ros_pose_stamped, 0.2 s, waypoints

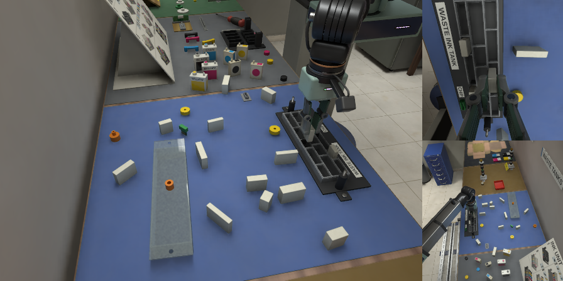R 635 -441 71, 0 0 -100, 0 -100 0, 11. Base. Camera 1093 -734 480, -74 11 -66, 17 98 -2
pose: {position: {x: 0.6350, y: -0.4408, z: 0.0715}, orientation: {x: -1.000, y: 0.000, z: 0.000, w: 0.002}}
gripper: {position: 0.0113}
base: {forward: 0.0000, left: 0.0000, turn_left: 0.000}

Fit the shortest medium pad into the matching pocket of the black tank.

pose: {position: {x: 0.6342, y: -0.4415, z: 0.0539}, orientation: {x: -1.000, y: 0.000, z: 0.000, w: 0.002}}
gripper: {position: 0.0086}
base: {forward: -0.0003, left: 0.0000, turn_left: 0.000}
